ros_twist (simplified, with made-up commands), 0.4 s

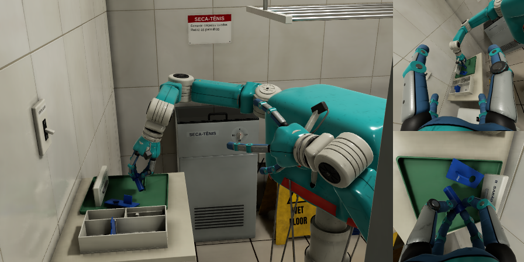R 520 -313 82, 34 -15 -93, 28 -93 25, 14, tips 0 -14 122, 18 0 123, 0 13 122, -15 0 123. L 421 156 334, -1 -99 -14, -100 0 3, 126, tips 0 73 123, 73 0 123, 0 -73 123, -73 0 123. Base. Camera 922 776 638, -46 -82 -34, -87 50 -2

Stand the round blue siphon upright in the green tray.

right_twist: {linear: {x: -0.004, y: 0.004, z: 0.005}, angular: {x: -0.52, y: -0.17, z: 0.40}}
right_gripper: {position: 0.000}
right_thumb: {thumb_x: 0.000, thumb_y: 0.000, thumb_z: 0.000}
right_index: {index_x: 0.000, index_y: 0.000, index_z: 0.000}
right_middle: {middle_x: 0.000, middle_y: 0.000, middle_z: 0.000}
right_ring: {ring_x: 0.000, ring_y: 0.000, ring_z: 0.000}
left_twist: {linear: {x: 0.000, y: 0.000, z: 0.000}, angular: {x: 0.00, y: 0.00, z: 0.00}}
left_gripper: {position: 0.126}
left_thumb: {thumb_x: 0.000, thumb_y: 0.000, thumb_z: 0.000}
left_index: {index_x: 0.000, index_y: 0.000, index_z: 0.000}
left_middle: {middle_x: 0.000, middle_y: 0.000, middle_z: 0.000}
left_ring: {ring_x: 0.000, ring_y: 0.000, ring_z: 0.000}
cmd_vel: {linear: {x: 0.000, y: 0.000}, angular: {z: 0.000}}
